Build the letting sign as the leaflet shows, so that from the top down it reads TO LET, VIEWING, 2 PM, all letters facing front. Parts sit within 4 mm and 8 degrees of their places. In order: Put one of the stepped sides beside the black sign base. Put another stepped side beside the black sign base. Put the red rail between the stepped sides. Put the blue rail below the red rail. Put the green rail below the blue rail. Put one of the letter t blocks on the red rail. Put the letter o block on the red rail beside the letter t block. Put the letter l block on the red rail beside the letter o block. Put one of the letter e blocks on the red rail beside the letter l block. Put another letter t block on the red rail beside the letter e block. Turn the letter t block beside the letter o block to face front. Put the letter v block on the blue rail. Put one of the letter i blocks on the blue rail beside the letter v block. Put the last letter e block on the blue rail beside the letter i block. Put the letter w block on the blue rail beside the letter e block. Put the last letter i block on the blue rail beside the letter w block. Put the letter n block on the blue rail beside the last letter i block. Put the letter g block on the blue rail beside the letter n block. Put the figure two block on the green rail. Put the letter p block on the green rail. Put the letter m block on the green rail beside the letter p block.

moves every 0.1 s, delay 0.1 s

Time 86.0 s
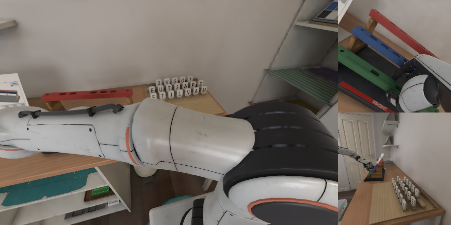C542 R424607338497599516492484598007t530567671i532629679m509562605r486557594l470556585e534533272

Rt500500501i500499500
Rt501502501i500495501
Ri500493501
Rt500502500i499497500
Ri499501499
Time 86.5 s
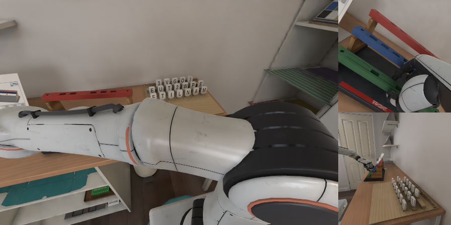C542 R424607338497599516492484598003t530568672i532623680m509562605r486557594l470556585e534533272

Ri499503499
Rt501504499
Rt501506497i500501500
Rt491483504i490498499
R501499499i491492499
R501497498i493488499
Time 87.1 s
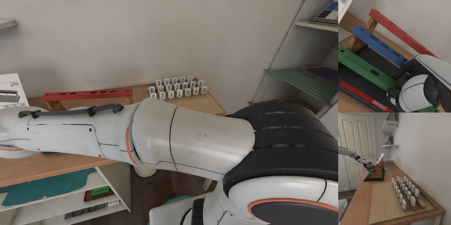C542 R424607338497599516492484598010t526562674i525625678m509562605r486557594l470556585e534533272

R501488497t497492502i498487500
R501477497t499498500i499498500
R503464498t501509497i501490500m500500497r500501497l500500497
R505456502499499501500t501512496i501488499m500499495r500500496l500500496
R510450509499498502500i501487499r500500496
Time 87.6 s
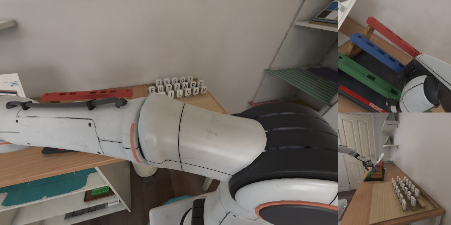C542 R425598337497599516492484598014t522552676i521614678m509562605r486557593l470556584e535533272

R516453516t499489503i499500501m500500503r500500502l500499502
R522460525499499502500i499499501
R526468533499498502500i499494501
R531477539500498502500i500487500
R533484541500498502500i500487500
